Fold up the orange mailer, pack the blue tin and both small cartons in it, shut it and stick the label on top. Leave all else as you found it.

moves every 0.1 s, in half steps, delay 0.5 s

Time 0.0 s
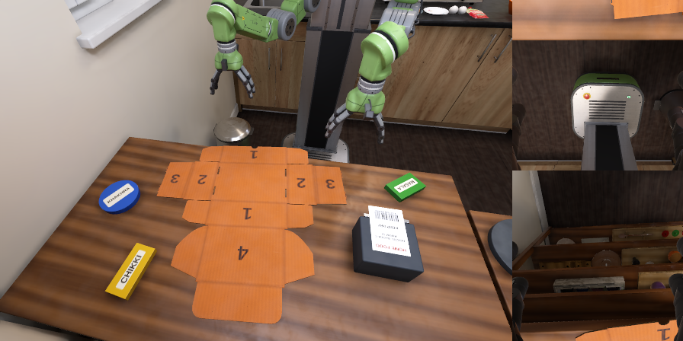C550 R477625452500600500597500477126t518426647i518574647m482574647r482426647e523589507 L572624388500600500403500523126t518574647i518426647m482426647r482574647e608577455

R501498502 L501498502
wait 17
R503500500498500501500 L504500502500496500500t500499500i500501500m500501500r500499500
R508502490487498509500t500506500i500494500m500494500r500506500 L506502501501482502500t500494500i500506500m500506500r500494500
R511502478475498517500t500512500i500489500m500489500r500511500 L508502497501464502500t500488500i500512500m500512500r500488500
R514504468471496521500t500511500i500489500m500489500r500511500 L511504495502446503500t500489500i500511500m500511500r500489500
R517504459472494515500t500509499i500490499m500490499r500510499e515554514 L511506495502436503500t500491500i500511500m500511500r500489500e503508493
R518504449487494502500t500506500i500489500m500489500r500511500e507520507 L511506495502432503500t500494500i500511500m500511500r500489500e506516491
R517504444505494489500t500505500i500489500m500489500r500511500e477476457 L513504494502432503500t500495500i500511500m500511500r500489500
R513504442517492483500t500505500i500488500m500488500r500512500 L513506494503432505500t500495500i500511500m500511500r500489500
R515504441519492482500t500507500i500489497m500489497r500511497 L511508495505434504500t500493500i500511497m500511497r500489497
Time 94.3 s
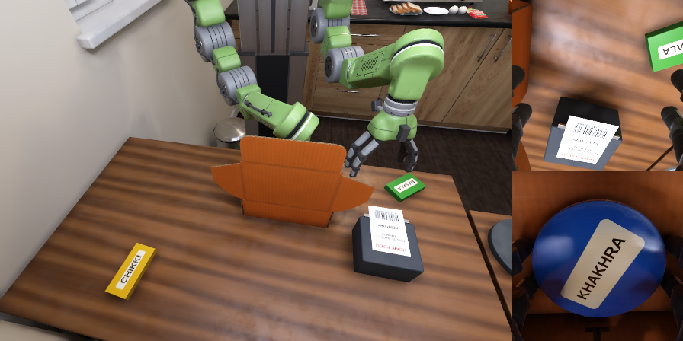C550 R521644346500600500598500481120t519433648i518569648m482569647r482432648e486597414 L575617349501599485600500509120t519568646i518432647m482432647r482568647e565591427

R498406501
R497394502t500503500i500497500m500497500r500503500
R486414508497500500500t500509500i500491500m500491500r500508500
R469446515496502501500t500512500i500489500m500488500r500512500
R435470529493502500500t500510500i500489500m500488500r500511500
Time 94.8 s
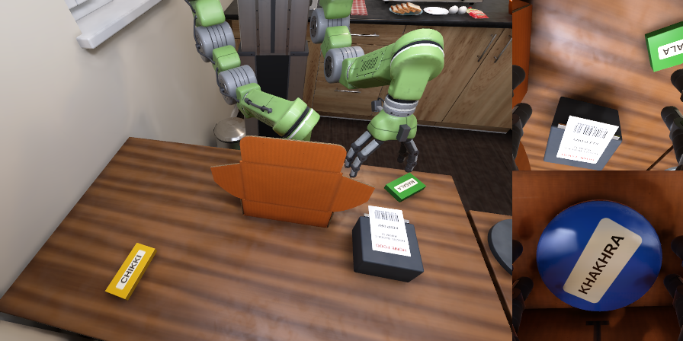C550 R521638346500600500598500481123t519430647i518569647m482569646r482431647e487594413 L575617349501599485600500509120t519568646i518432647m482432647r482568647e565591427

R404476538491504501500t500506500i500489500m500488500r500511500
R380482548491504501500t500504500i500491500m500495500r500505500
R368486552491504501500t500505500i500496500m500495500r500505500
R368490552493502500500t500503500m500498500r500501500
R377494545493502500500i500491500m500489500r500510500e450496574 Le500502497
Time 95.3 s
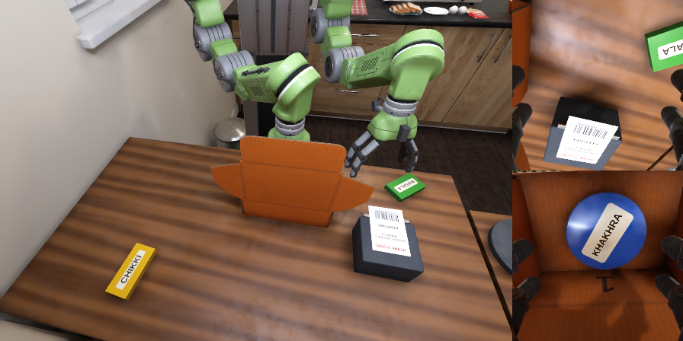C550 R515620349500600496598499480099t519442647i518558647m482557646r482443647e483586416 L575617349501599485600500509120t519568646i518432647m482432647r482568647e565591427

R397498531494502502500t500499500i500498500m500499500r500502500
R415502518497504502500t500501500m500500501
R423506502501504504500t500504500m500504500
R426506486502504503500r500499500
R425510467
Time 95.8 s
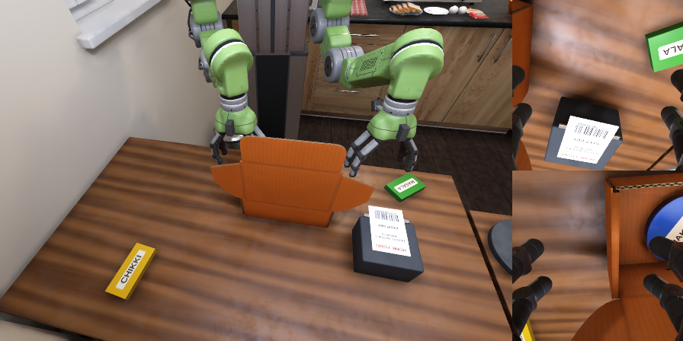C550 R483616361501599487597496478084t519448647i518549647m482547647r482451647e468589436 L575617349501599485600500509120t519568646i518432647m482432647r482568647e565591427

R425514455501504502500
R423516442501504502500
R423518429501504502500
R425522414e471492417
R428526401500502503500e470486409
